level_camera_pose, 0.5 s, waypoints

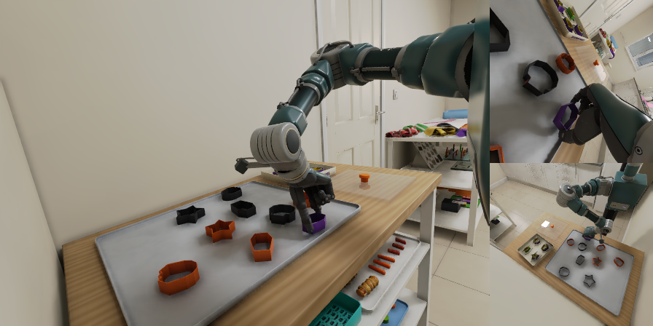R 129 254 494, 19 97 -11, 53 0 85, 38, tips 15 10 125, 15 83 126, 6 44 72, -10 40 64, -21 39 58. Base. Camera 1147, -3 21 98, 99 12 0
R532564374519597489553500585038t500500500i500500500m500500500r500500500l500500500 B500500500

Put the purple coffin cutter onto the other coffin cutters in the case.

R534552382521597490545499589023t501513499i500488499m500500494r500500494l501501495
